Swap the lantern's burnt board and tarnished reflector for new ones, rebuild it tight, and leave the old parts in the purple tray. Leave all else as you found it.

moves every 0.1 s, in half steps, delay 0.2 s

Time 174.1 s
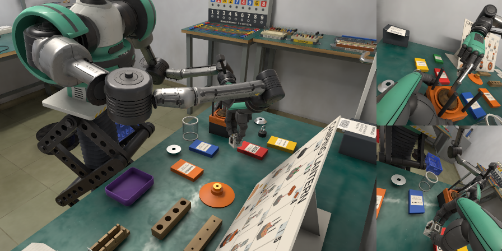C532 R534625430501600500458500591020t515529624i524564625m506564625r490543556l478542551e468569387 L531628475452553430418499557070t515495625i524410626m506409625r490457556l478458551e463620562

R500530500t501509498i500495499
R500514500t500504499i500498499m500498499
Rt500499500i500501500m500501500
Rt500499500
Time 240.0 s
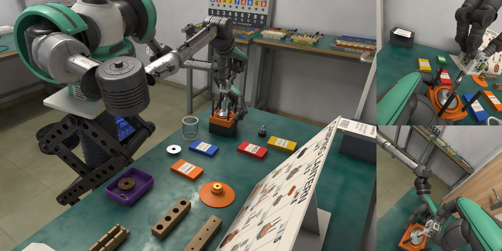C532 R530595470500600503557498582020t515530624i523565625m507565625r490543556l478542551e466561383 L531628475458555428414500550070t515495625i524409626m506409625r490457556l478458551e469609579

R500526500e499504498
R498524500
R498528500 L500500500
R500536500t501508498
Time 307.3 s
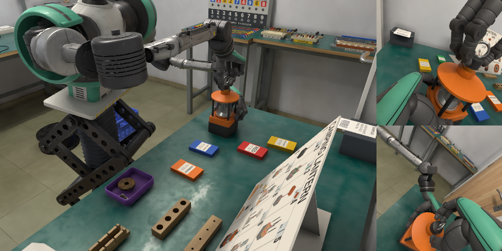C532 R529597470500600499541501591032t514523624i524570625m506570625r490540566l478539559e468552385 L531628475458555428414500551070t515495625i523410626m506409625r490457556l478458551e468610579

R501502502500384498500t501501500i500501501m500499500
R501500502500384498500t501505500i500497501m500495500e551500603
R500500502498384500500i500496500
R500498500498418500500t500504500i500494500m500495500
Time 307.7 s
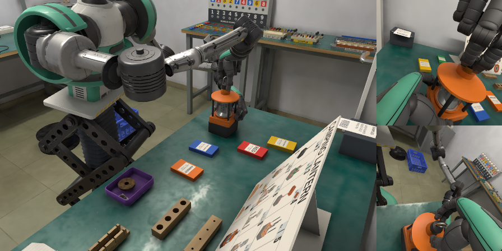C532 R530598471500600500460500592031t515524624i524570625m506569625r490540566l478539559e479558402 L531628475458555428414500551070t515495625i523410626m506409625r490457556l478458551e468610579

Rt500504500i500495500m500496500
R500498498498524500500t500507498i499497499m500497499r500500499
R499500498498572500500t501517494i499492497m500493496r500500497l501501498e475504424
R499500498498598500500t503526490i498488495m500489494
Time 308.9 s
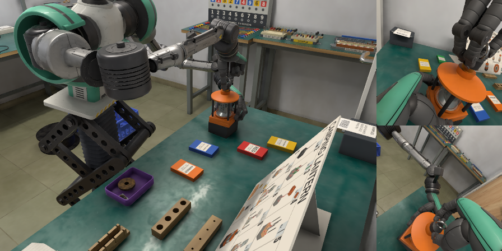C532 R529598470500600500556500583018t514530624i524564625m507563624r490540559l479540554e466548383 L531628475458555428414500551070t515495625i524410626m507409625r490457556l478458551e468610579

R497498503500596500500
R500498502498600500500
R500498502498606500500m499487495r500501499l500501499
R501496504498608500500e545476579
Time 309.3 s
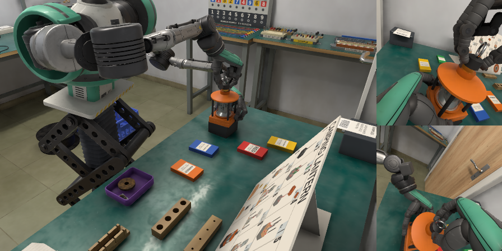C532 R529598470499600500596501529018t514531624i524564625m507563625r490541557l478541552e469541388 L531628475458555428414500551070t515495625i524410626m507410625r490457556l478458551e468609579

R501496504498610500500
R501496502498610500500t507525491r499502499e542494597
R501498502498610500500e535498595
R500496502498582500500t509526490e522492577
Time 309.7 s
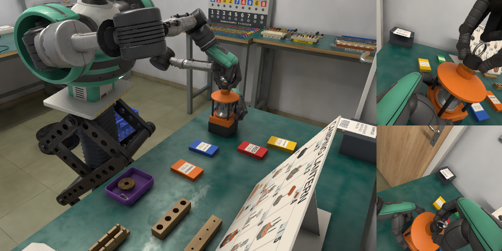C532 R529597471500600501593501462018t513530624i524564625m507563625r490542556l478542551e476538400 L531628475458555428414500551070t515495625i524410626m507409625r490457556l478458551e469610579

R500496500498540500500
hold
hold
Rt510525491
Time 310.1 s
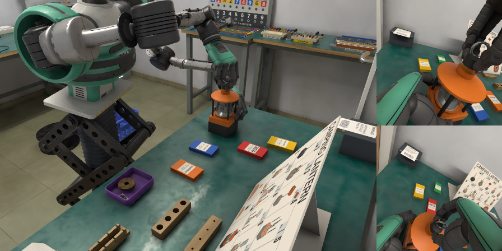C532 R529597471500600500558500419018t513530624i524564625m507563625r490543556l478542551e481538414 L531628475458555428414500551070t515495625i524410626m507409625r490457556l478458551e468609579

Lt502475498
hold
R502494500
Rt511524491i498489496m498488495
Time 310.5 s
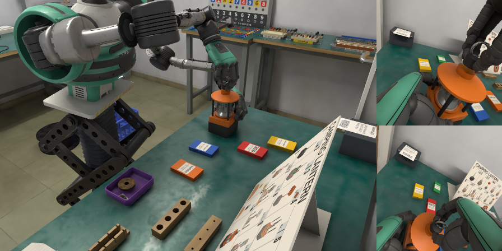C532 R529597471500600500558500419018t513530624i524563625m507563625r490543556l478542551e481538414 L531628475458555428414500551070t515495625i524410626m506409625r490457556l478458551e469609579

hold
Rt511524491
Ri497488496m500490496
R500496500500512500500t509526490i497487496
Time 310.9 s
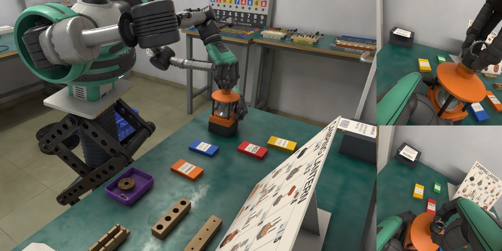C532 R530597471500600500558500419018t515530624i525564625m505562625r490543556l478542551e481538414 L531628475458555428414500551070t516495625i524410626m506409625r490457556l478458551e469609579

R500496500500554500500
R500496500500586500500
R500496502500564502500e510516546
Rt509524491i498487496
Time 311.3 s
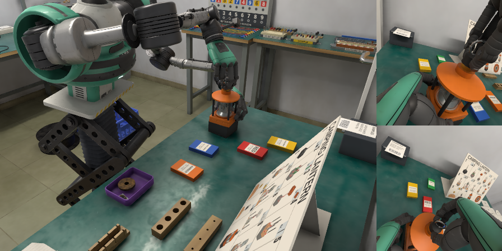C532 R529597471500600500528500404018t515530624i524564625m505562625r490543556l478542551e483541421 L531628475458555428414500551070t516495625i524409626m506409625r490457556l478458551e469609579

hold
Rt510523492i497489496m500491496
Rt510521492m500492496
Rt510521493
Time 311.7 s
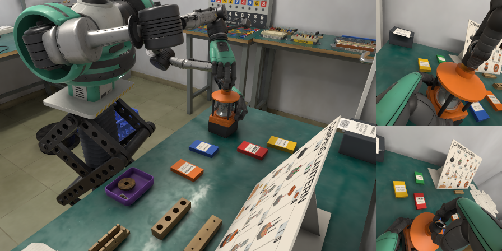C532 R529597471500600500519500402018t514530624i524564625m505562625r490543556l478542551e483541423 L531628475457555428414500551070t516495625i524409626m507409625r490457556l478458551e469609579

Rt508515496i499492498m500494498
Rt502504499i500498499m500498499
R500496500500500500500t500499500i500501500m500501500
Ri500501500m500501500
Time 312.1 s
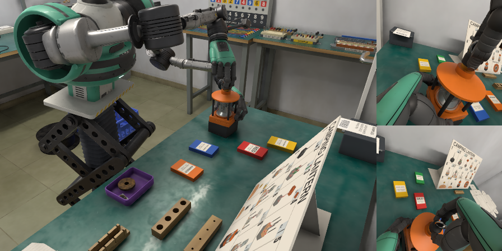C532 R529597471500600500519500402020t514529624i524564625m505563625r490543556l478542551e483541423 L531628475458555428414500551070t516495625i524409626m507409625r490457556l478458551e469609579

R500498500500488500500t501499500i500502500m500502500
R500500500500452498500t501499500i500502500m500502500e491478467
R500500500500414498500t501495500i500505500m500505500r500499502l500499501e479452441
R498500500500396500500t501496500i500504500m501505500r500498504l500499502
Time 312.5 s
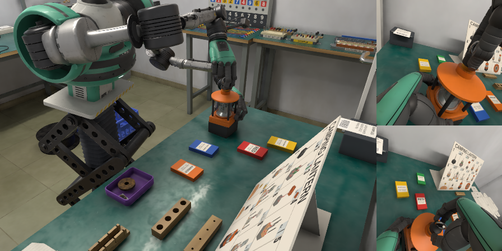C532 R530597471500600500526500404024t514527624i524567625m505566625r490543556l478542551e483541423 L531628475458555428414500551070t516495625i524409626m507409625r490457556l478458551e468609579

R496498499500390500500i500502500r501496505l501498505
R496500499500390500500m501501500r500499506l501499503
R498498500500390500500r500500504l501498504
R500500500502388500500r500501503e456514411
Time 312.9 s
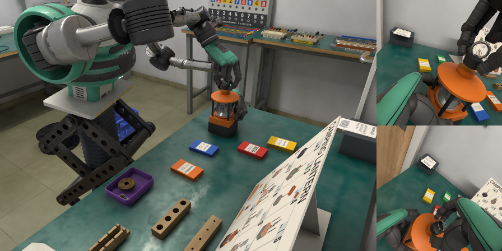C532 R529597471500600499590500457033t515523624i524570625m506571625r490540561l478540555e476534403 L531628475458555428414500551070t516495625i524410626m507409625r490457556l478458551e468610579

R500500498502390500500t500504500i500497500m500497500r500500503l501499504
R499500498502396500500t500505500i500496500m500495500
R500500498502406499500i500496500m500495500
R502500499502442499500t500504500i500495500m500495500e485518476
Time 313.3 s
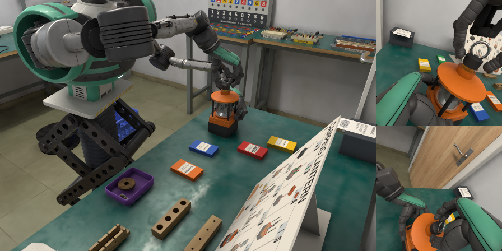C532 R529597471500600499594501535027t515526624i524568625m506568625r490541565l479539559e468539387 L531628475458555428414500551070t516495625i524409626m506409625r490457556l478458551e468609579

R502500500502484500500t500499500i500498500m500499500
R500500500501536502500t501509498i499497499m500496498r500500499l500501499e508508508
R500500502500578502500t502521494i498493498m500491496r500500497l500500498
R500502502500604500500t502525491i498490497m499488495l501500497
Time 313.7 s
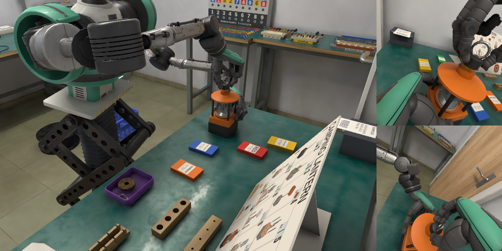C532 R529597471500600499584500555024t515527625i524565625m506566626r490541566l479539559e466541384 L531628475458555428414500551070t516495625i524409626m507409625r490457556l478458551e468610579

R501500502500610500500t504526490i498488496m499487494r500500497l501500497
R502496500499580498500t508524491r500500497
R502496499t512523492m499485494r500500497l500500498
R500496498498508500500i498491497r500500497l500500498
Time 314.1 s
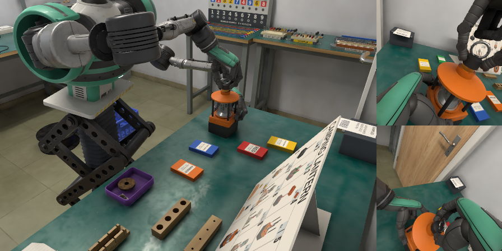C532 R529597471500600501599500487018t508531623i524563625m506567625r490541562l479539556e472539393 L531628475458555428414500551070t516495625i524409626m507409625r490457556l478458551e468609579

Rt512524491l500500498
R500496498500502500500i499493498r500501497l500501498 Lt499475498
hold
hold
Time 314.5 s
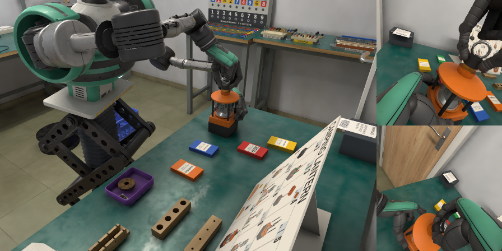C532 R529597471501600500598499480018t513531624i523561624m506566625r490540559l479539553e474539396 L531628475458555428414500551070t516495625i524409626m507409625r490457556l478458551e468609579

Rr500501499l500501499
Rt505516495i499496498m500490496 Lt499484500i499508501m499508499
Rt501504499i500499499m500497499r500499500l500500501 Lt500496500i500502500m500502500
Rt500499500i500501500m500501500r500499501l500499501 Lt500501500i500499500m500499500
Rt500499500i500501500m500501500 Lt500501500i500499500m500499500
Rt500499500i500502500m500502500 Lt500502500i500499500m500499500
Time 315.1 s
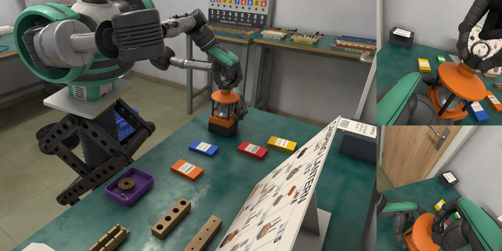C532 R530597471501600500598499480020t513529624i524562624m506567625r490541557l478541552e474539396 L531628475458555428414500551072t517495625i524408626m507408625r490457556l478458551e469609579

Rt500499500i500502500m500502500 Lt500502500i500498500m500498500
Rt501494500i499507501m500506500r500500502l501500502 Lt499509500i500493500m500492500r500501502l500501501
Rt501488500i499513501m500509500r500498503l500500503 Lt499513499i500490499m500488501r500504503l501502505
Rt501490500i500510501m500506500r500499505l500500503 Lt499511498i500492498m499490500r500501505l500501503
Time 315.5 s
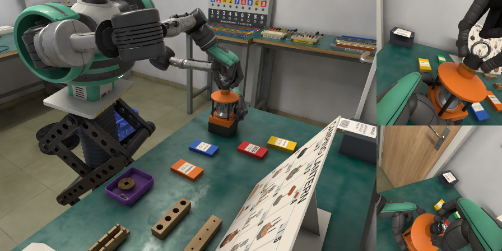C532 R530597471501600500598499479026t513526624i524565624m506569625r490541558l478540553e474539396 L531628475458555428414500551078t517499625i524405626m507406625r490457556l478458551e468609579

Rt501495500r500500504l500500503 Lr500501503l501501505
Rr500501503 Li500497499r500500502l501501504
Ri500501500r500500502l500500502 Lm500499500r500499504
Rt500501500r500500502 Lt500501500i500497499r500499504l500500502
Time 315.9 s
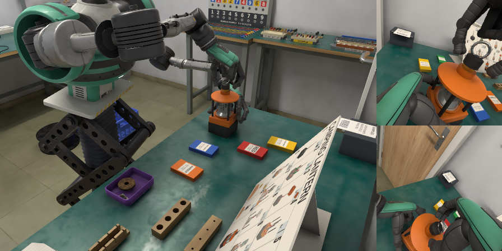C532 R530597471501600500598499479045t515516624i524576626m506577625r491540564l478540557e474539396 L531628475458555428414500551096t515511623i524398625m506394625r490459561l479460557e468609579

Rl500500501 Lr500500502
Rl501499502 Lr500501502l500500501
Rl501499501
hold
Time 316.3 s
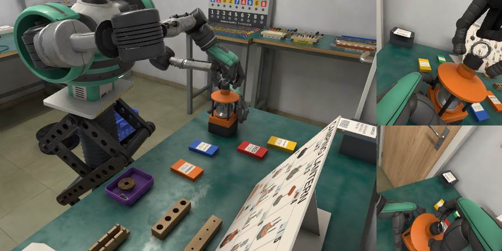C532 R530597471501600500598499479045t515517624i524577626m506577625r491540566l479539559e474539396 L531628475458555428414500551096t515512623i524395625m506393625r490460566l479461559e468609579

hold
R500492502
R500470502
R498444501t500496500i500503500m500504500
R492426500t500491500i500509500m500509500e490464500
R480420505500504500500t500488500i500512500m500512500e489460503 L502494507
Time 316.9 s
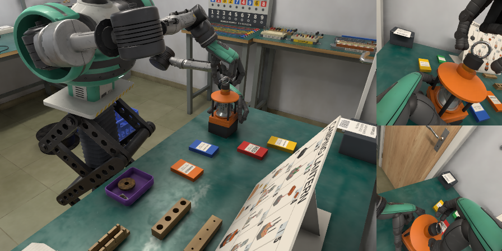C532 R529591471501600500598499479047t515516624i524578626m506578626r491540566l479539559e473536396 L531628475458555428414500551096t515512623i524395625m506393625r490460566l479461559e468609579

R462420513500512500500e491456512 L510480519
R448426518500516502500 L519468533
R453444517500516502500 L526456545
R466462512500512500500 L529444550
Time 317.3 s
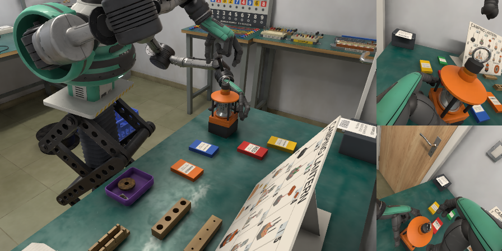C532 R524576473501600500596499474069t515505624i524589626m506589626r491540566l479539559e472530397 L533626477458555428414500550096t515512623i524395625m506393625r490460566l479461559e468608580

R482482506 L527432543
L520428536
L514438526
L510456517
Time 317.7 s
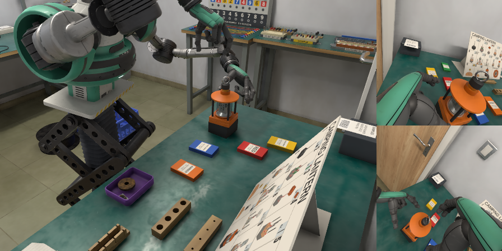C532 R518569475501600500594499467070t515504624i524589626m506589626r491540566l479539559e471525400 L539611488458555428414501550096t515512623i524395625m506393625r490460566l479461559e472602585

L504476507
hold
hold
L500500500
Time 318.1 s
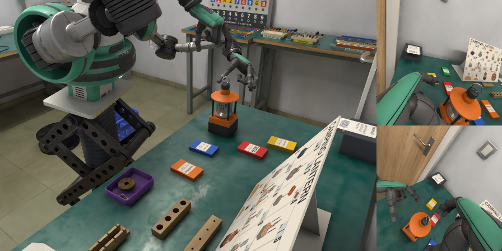C532 R518569475501600500594500467070t515504624i524589626m506589626r491540566l479539559e471525400 L540605490458555428414500550096t515512623i524395625m506393625r490460566l479461559e474600587

hold
hold
R498502500
hold
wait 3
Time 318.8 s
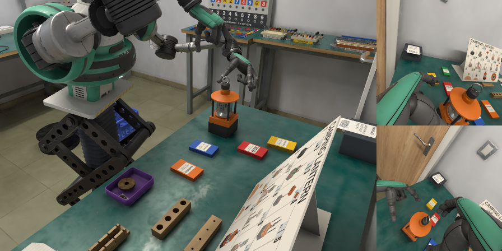C532 R517570475501600500594500467070t515504624i524589626m506589626r491540566l479539559e471525400 L540605490458555428414500550096t515512623i524395625m506393625r490460566l479461559e474600586

hold
hold
hold
hold
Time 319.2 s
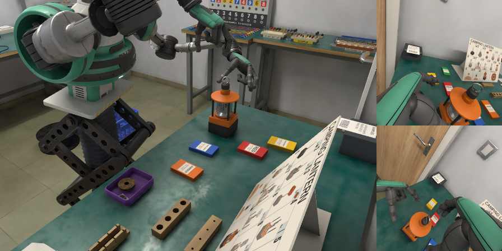C532 R517570475500600500594500467070t515504624i524589626m506589626r491540566l479539559e471525400 L540605490458555428414500550096t515512623i524395625m506393625r490460566l479461559e474600586

hold
hold
hold
hold
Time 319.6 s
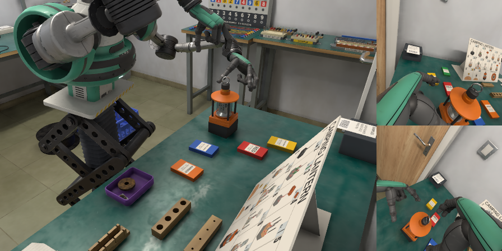C532 R517570475500600500594500467070t515504624i524589626m506589626r491540566l479539559e471525400 L540605490458555428414500550096t515512623i524395625m506393625r490460566l479461559e474600586

done
